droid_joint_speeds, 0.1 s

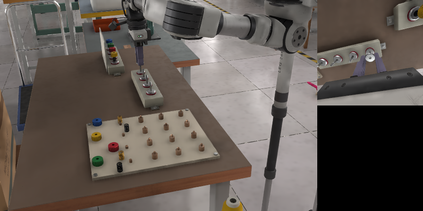R joints -17 105 89 104 74 87 94, 632 -290 73, -1 0 -100, -3 -100 0, 26. Torso joints 585. Base. Camera 862 936 527, -21 -86 -46, -97 25 -4

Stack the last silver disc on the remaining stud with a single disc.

[0.00, -0.03, 0.04, 0.01, 0.04, -0.03, -0.01, 0.81, 0.000, 0.000, 0.000, 0.00]
